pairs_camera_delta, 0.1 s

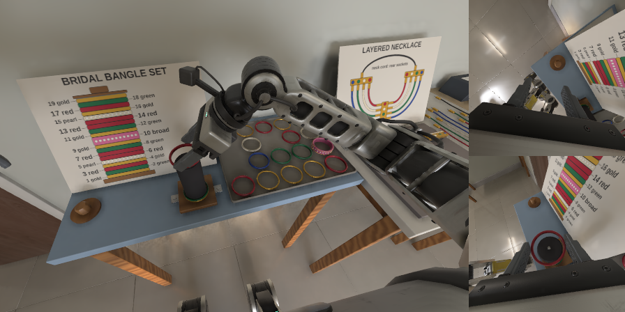R -106 -10 376, -71 47 53, 0 -75 67, 67. L -410 29 276, 0 66 75, 56 -62 55, 60. Base. Head -11 48. Camera 452, 0 -67 -75

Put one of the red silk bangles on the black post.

R: position x=+0 y=+4 z=+4 grip=-5 | base forward=+0 left=+0 turn_left=+0.0
